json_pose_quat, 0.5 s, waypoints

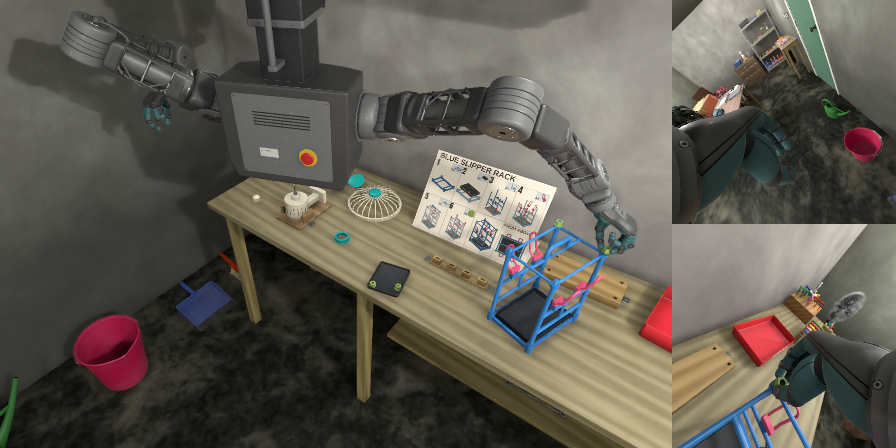R 37 -822 298, 0 1 -100, -13 -99 -1, 10, tips 15 35 124, 24 59 125, 6 61 125, -10 41 63. L 112 523 453, -1 1 -100, 95 -30 -1, 26, tips 15 -26 124, 24 -68 126, 6 -67 125, -10 -40 66. Base. Camera -968 -420 1078, 74 25 -63, 29 -96 -3
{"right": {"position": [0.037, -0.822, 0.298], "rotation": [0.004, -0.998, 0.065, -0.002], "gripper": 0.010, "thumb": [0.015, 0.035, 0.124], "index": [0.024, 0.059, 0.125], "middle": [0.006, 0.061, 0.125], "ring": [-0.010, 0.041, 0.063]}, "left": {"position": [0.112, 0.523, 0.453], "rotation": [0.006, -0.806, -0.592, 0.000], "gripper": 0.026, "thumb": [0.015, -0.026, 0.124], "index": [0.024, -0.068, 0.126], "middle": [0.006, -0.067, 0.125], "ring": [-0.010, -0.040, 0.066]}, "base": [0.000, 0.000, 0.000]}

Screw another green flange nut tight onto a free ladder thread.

{"right": {"position": [0.038, -0.825, 0.300], "rotation": [-0.004, -0.824, 0.567, -0.002], "gripper": 0.000, "thumb": [0.016, 0.044, 0.121], "index": [0.023, 0.055, 0.123], "middle": [0.006, 0.054, 0.122], "ring": [-0.010, 0.041, 0.058]}, "left": {"position": [0.113, 0.523, 0.453], "gripper": 0.027, "thumb": [0.015, -0.025, 0.124], "middle": [0.006, -0.068, 0.125], "ring": [-0.010, -0.041, 0.065]}}
